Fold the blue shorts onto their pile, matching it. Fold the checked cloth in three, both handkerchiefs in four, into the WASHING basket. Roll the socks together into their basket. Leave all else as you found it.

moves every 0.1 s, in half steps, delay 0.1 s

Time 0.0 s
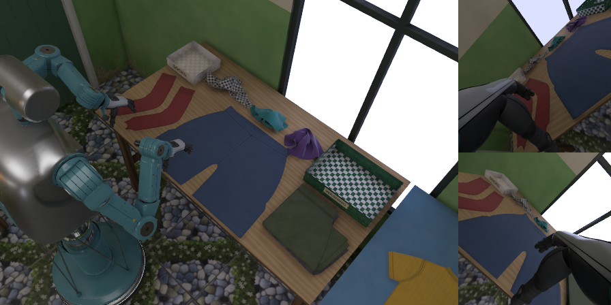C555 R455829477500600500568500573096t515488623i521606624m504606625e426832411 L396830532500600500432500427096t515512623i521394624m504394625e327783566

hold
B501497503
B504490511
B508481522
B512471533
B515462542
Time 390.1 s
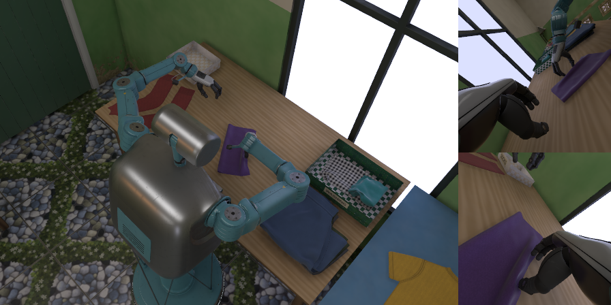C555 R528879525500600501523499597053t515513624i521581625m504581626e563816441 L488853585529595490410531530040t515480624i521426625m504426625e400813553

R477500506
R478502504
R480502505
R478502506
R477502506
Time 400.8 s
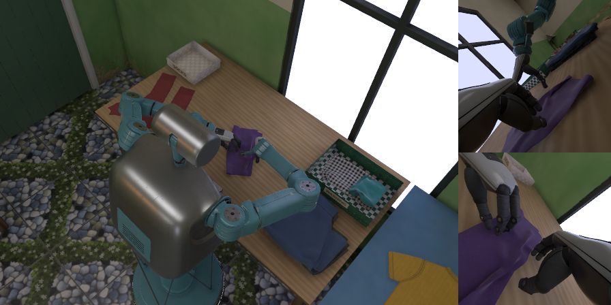C555 R541876517500600502513498599052t515513624i521580625m504580626e571813429 L513877525547587489415549521015t515472626i521442626m504442625e403829549

R498464486503472501500t500502500i500498500m500498500 L492474506502500504500t500496498i500498499m500498500
R496472486501472502500t500503500i500498500m500498500 L493478508502500504500t500495498m500499500
R493482485500472500500t500508499i500494499m500496499 L493482508500500504500t500497499i500498500m500498500
R492488488500472500500t500502500i500498500m500499500 L493488508501500506500
R491494489500470500500t500506500i500496500m500498500 L493490510502500508500t500501500i500498500m500498500
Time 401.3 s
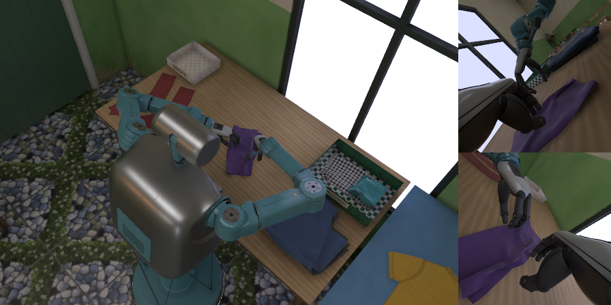C555 R539868513500600503485497599040t515520624i521574625m504576625e575805424 L511871528543590490413544521014t515468624i521439625m504439625e400824550

R489496490501470502500t500497500i500502500m500501500 L494492511502500510500i500499500
R488496488501472502500t500498500i500501500m500499500 L494492511502502510500i500498500m500498500e504480509
R488496488500472500500 L496494511502502510500t500501500m500499500e506480508
R486498489500470500500 L498494514503500507500t500502500i500498500m500498500
R486498489500470500500 L500494515503500507500m500499500
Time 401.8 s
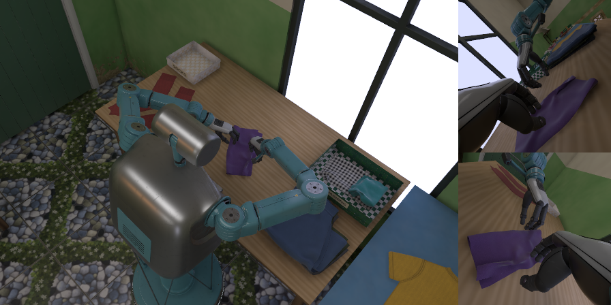C555 R536867510499600503459496591042t515518624i521576625m504575625e575803422 L509870531536593492410537523018t515469624i521437625m504437625e401820552

R486498489498472501500 L501494517502500510500t500502500i500498500m500498500
R486498489499472503500t500501500i500499500 L501494517502500510500i500499500m500499500
R483498488501470502500m500499500 L501494517502500508500t500501500i500498500m500498500
R483498488500470500500t500504500i500498500e498504505 L502494519502502508500t500501500i500499500m500499500
R482498489500472500500t500501500m500499500 L503494521502502510500t500502500i500498500m500498500
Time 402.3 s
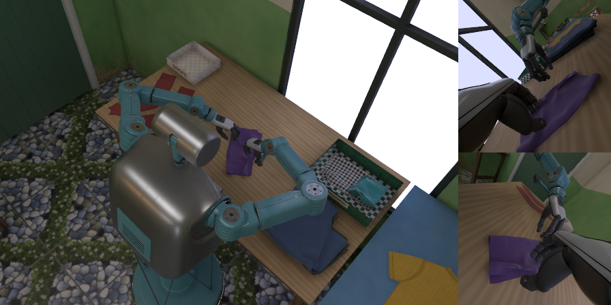C555 R532867506497600503436496577040t515519624i521575625m504575625e575806422 L509868535528596493407529524022t515471624i521434625m504434625e404818553

R480498490500472500500t500503500i500498500m500499500 L506496522502500510500i500499500m500499500
R480500490500472500500t500499500i500499500 L506496522503500507500t500502500i500498500m500498500
R480500490500472500500 L506496522503500507500i500499500m500499500
R480498490500470500500t500499500i500501500 L506496523502500510500t500502500i500498500m500498500
R477498489500470500500i500500501m500499500 L509496524502502510500i500499500m500499500
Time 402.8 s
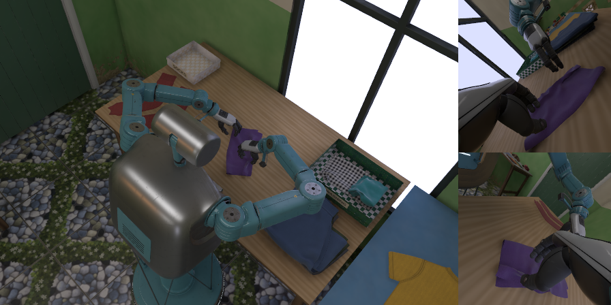C555 R526866504496600502418496557039t515520624i521573625m504574625e574808425 L511867541520598495405520525027t515474624i521432625m504432625e408816554

R475500489498472501500i500501500m500501500 L508498527502502510500t500502500i500498500m500498500
R474500492498472501500t500504500i500497500m500499500 L508498527503500507500i500499500
R473500490501472502500t500502500i500498500m500499500 L510498526503500507500t501502500i500498500m500498500
R473500490501472502500t500504500i500496500e490502520 L511498528502500510500i500499500
R472500491500472500500t499500500i500499500m500498500 L513498527502500510500t500502500i500498500
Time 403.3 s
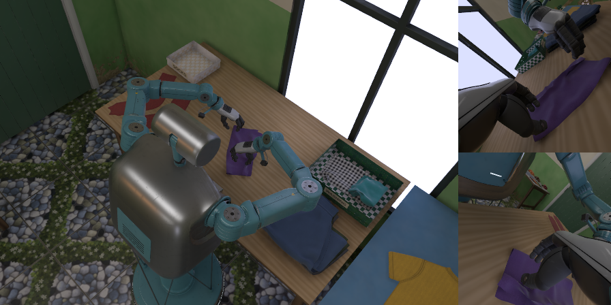C555 R519866501495600501406495534035t515522624i521571626m504573625e571811430 L513867549512599497404512526031t515476624i521430625m504430625e414815555

R471498494500472500500m500499500 L511498528502500508500t500501500i500499500m500499500
R472500493500474500500t500499500i500501500 L510500526501500506500t500501500i500499500
R478500495500480500500 L510500522503500505500
R483500497500486500500 L507500515
L503498507501500502500
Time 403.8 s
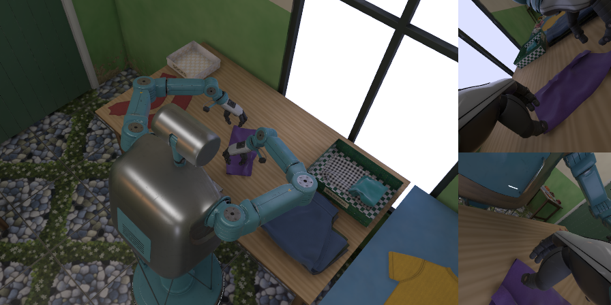C555 R513866499495600500401495514034t515522624i521571625m504572625e568812435 L515866555506600499404506527033t515477624i521429625m504429625e419814555

R497500499 L501498502501500502500
hold
L500502500
R500502500
R498506501500498500500 L495498504496496500500
R495512503 L490494511494492501500
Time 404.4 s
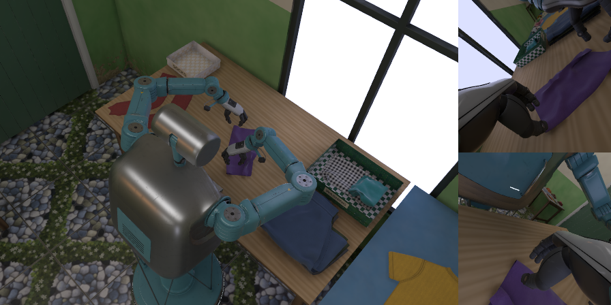C555 R512866499495600500401495513034t515522624i521571625m504572625e568812435 L515866555505600499404505526034t515477624i521429625m504429625e419814555

R490518502499498498500 L484490518490488502500e486488502
R488522503499498498500 L481486520486486502500
R488522503499496498500 L477482522484484503500
R489524505t500499500i500501500 L476482520482482504500
R491524504501496497500 L477482522482480504500
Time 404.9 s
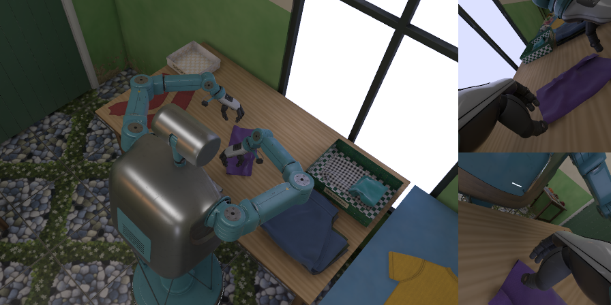C555 R510871500496600500401496510034t515522624i521571625m504572625e566815438 L510863559504599488401506514034t515477624i521429625m504429625e415812556

R492522502 L478484519482480504500
R496518500 L477482517483480501500
R498516501500498500500 L478482515483480501500t500499500
R500516500e496500506 L478482515480482500500t500499500i500501500
R500516500e497500503 L480482514481482498500t500500501i499500500
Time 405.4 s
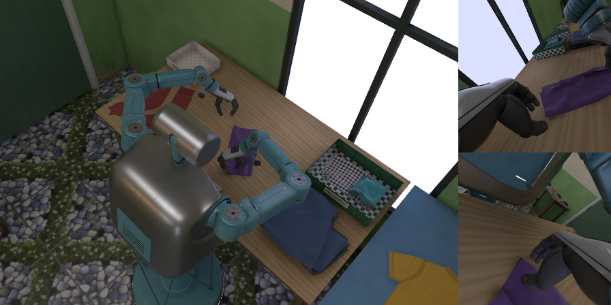C555 R509876500497600500400497508036t515521624i521572625m504572625e564817439 L505858563505596474400504496033t515477624i521429625m504429625e410811556

R500512500 L478484510481482498500t500496500i500503500m500502500
R500512500 L477484508481482498500t500499500i501500500m500501500
R500512500 L479484507481484498500i500501500m500501500
R500510500 L482484504483484497500
L486488502488488497500
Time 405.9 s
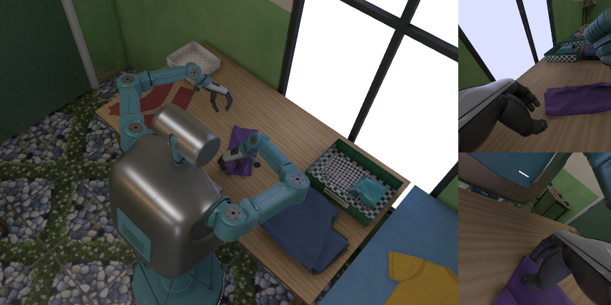C555 R508880500497600500400497508036t515521624i521572625m504572625e564818439 L499853565514589457403504478030t515475624i521430625m504430625e402810554

R500502500 L488490503490492498500
hold
R500502500 L498500501498498501500
hold
L500500500
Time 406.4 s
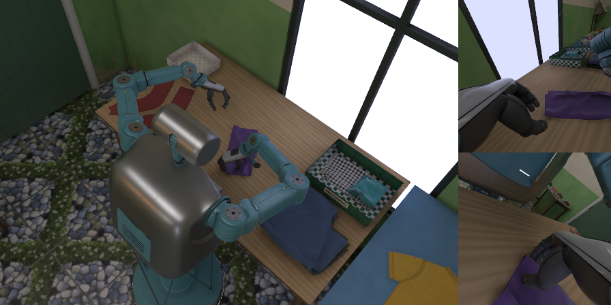C555 R509880500497600500400497508035t515522624i521572625m504572625e564818439 L497851566517587453404504472031t515476624i521430625m504430625e400810554

Ri500499500
Rt500504500i500497500m500499500
Rt500502500m500498500
Rt500503500m500499500
Rt501511498i500493498m500496499
Rt501519495i500489497m500494498
Rt502519495i499488497m500493499
Rt501514496i499491498m500494499
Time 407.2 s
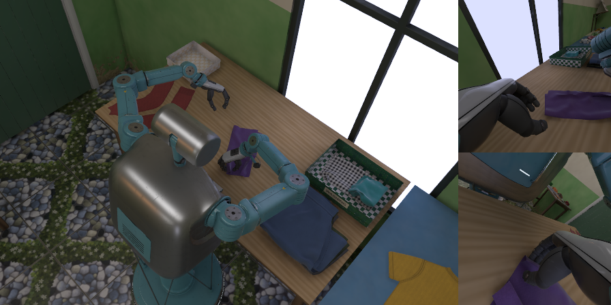C555 R509881500497600500400497508019t516532623i521564624m504568624e564818439 L497851566517587453404504472031t515476624i521430625m504430625e400810554

Ri500494498m500496499
Rt500503500i500496500m500497500
Rt500503500m500497500
Ri500495499
Rt500504499m500497500
Rt500503500i500495499
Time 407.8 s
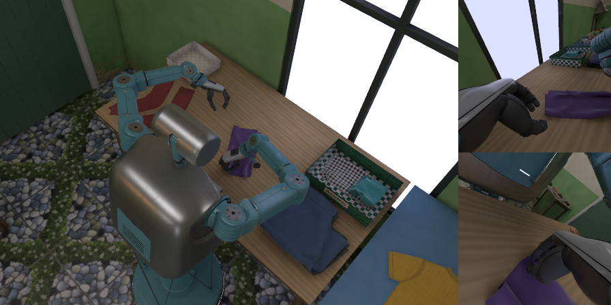C555 R508881500497600500400497508001t517543621i521557624m504560623e564819439 L497851566517587453404504472031t515476624i521430625m504430625e400810554

Rt500504499m500498500
Rt500507498i499492498m500497500
Rt500509497i499491497m500496499
Rt501511496i500490496m500496499
Ri500489496m500496498
Rt501512495m500495498
R500500500
hold
R500498500i499488496
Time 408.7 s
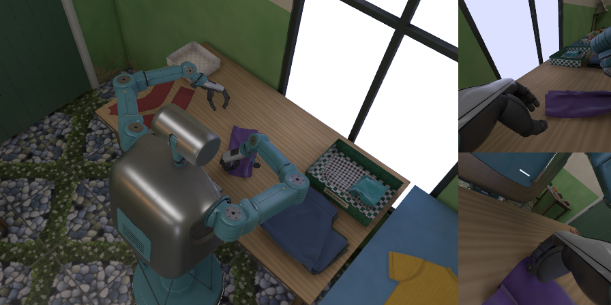C555 R508880500497600500400497508000t517543622i521556625m504556623e564819439 L497851566517587453404504472031t515476624i521430625m504430625e400810554

hold
Rt500513495
Rm500496499
hold
Ri499488495
Rt501514495i499487495
hold
R500498500
R502488504500502500500t501515494m501496499
R502474508500504500500
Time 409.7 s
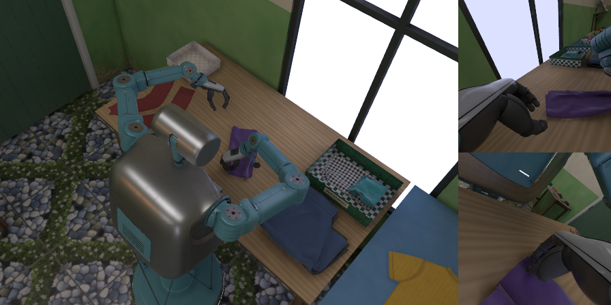C555 R509879501497600500400497508000t517543623i520557625m504555624e564818439 L497851566517587453404504472031t515476624i521430625m504430625e400810554

R502458510500508500500i500486494m501495498
R503448512501512502500
R505440515501514502500
R506436517499514503500e507464501
R508434518499514503500e507462501
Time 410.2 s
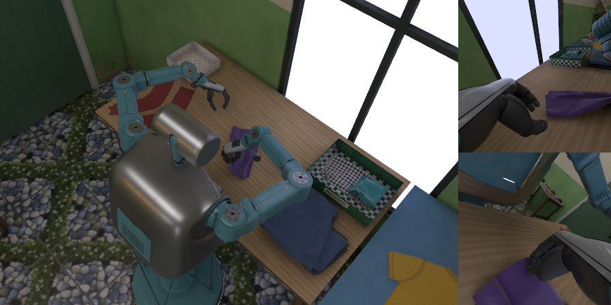C555 R509867504496600501402496517000t517543623i521556625m505554624e565813439 L497851566517587453404504472031t515476624i521430625m504430625e400810554

R508436518502516504500e509464496
R508436518502522504500
R511436519502528504500
R514436520502530504500
R515434522502530504500
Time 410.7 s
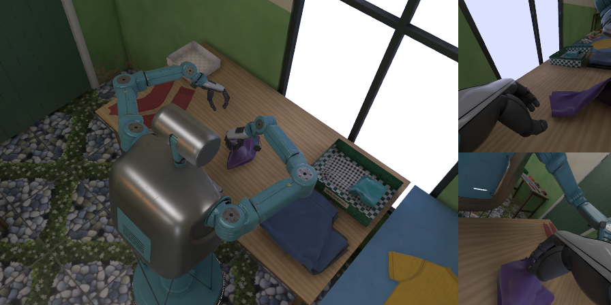C555 R512848509493600503408493539000t517543623i521556625m505554624e568801437 L497851566517587453404504472031t515476624i521430625m504430625e400810554

R513436523502530504500
R514438520503530503500e506458489
R514440520504528505500e505456487
R514442520504528505500
R515446517502530504500
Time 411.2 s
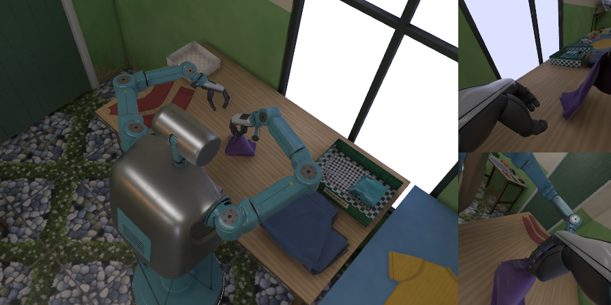C555 R516831515491599508422488562000t517543623i521556625m505554624e570791434 L497851566517587453404504472031t515476624i521430625m504430625e400810554

R514450516502530504500
R513456514503530503500
R513460514503530503500
R512460512503530501500
R514462511503530501500
